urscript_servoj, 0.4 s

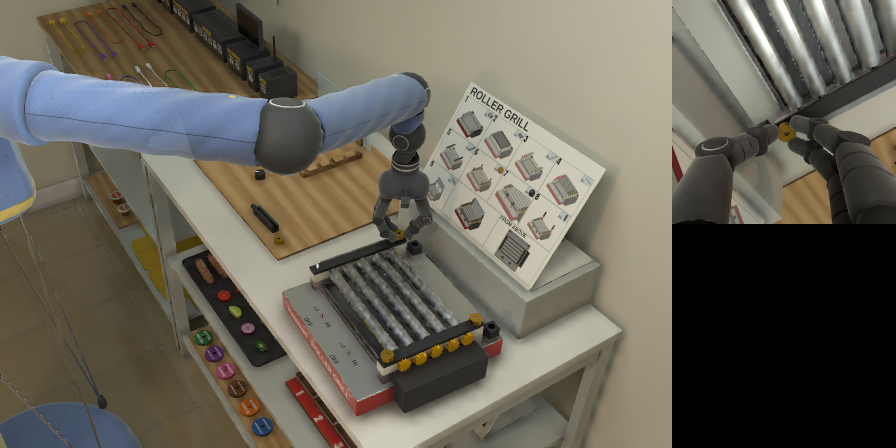R joints 90 54 -107 78 -73 3 -21, 826 -551 1019, 1 1 -100, -71 70 0, 11, tips 0 -18 175, 15 17 176, -15 16 176. Torso joints 906. Base. Camera -151 -1535 2160, 48 61 -63, 78 -62 0
servoj([1.5746, 0.9497, -1.8691, 1.3687, -1.2689, 0.0572, -0.3673])
rq_move(236)
set_thumb([0.000, -0.018, 0.175])
set_index([0.015, 0.017, 0.176])
set_middle([-0.015, 0.016, 0.176])
set_torso([0.906])
set_base([0.000, 0.000, 0.0000])

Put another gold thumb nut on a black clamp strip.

servoj([1.5267, 0.9636, -1.7828, 1.3656, -1.3115, 0.0256, 0.4010])
rq_move(255)
set_thumb([0.000, -0.002, 0.168])
set_index([0.015, 0.002, 0.171])
set_middle([-0.015, 0.007, 0.173])
set_torso([0.903])
